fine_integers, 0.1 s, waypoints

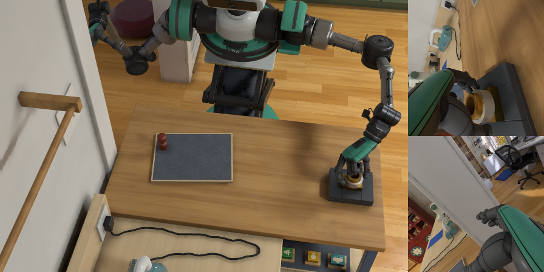R 444 -388 266, 60 76 -25, 79 -61 3, 96, tips 15 -12 123, 21 106 124, 4 106 125, -13 107 122, -28 104 102. L 621 473 66, 42 21 -88, -44 90 0, 64, tips 15 -7 124, 23 -86 125, 6 -86 125, -10 -40 66, -21 -39 60. Base. Camera 1692 277 1434, -63 -17 -76, -23 97 -3
44437,-38826,26599,-19139,-9641,-15047,9600,1494,-1203,12306,2112,10564,12424,394,10632,12533,-1255,10668,12163,-2814,10436,10223,62148,47263,6578,-5939,25921,1521,6371,1519,-746,12450,2350,-8618,12508,626,-8617,12538,-1020,-4042,6643,-2130,-3873,5978,0,0,0

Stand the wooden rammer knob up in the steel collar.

44447,-38836,26577,-19137,-9642,-15051,9600,1492,-1200,12307,2112,10562,12425,393,10631,12533,-1256,10666,12164,-2815,10434,10224,62078,47216,7641,-5966,25887,1351,6735,1519,-446,12450,2350,-8918,12508,626,-8917,12538,-1034,-4066,6561,-2095,-3864,5979,30,-34,-1
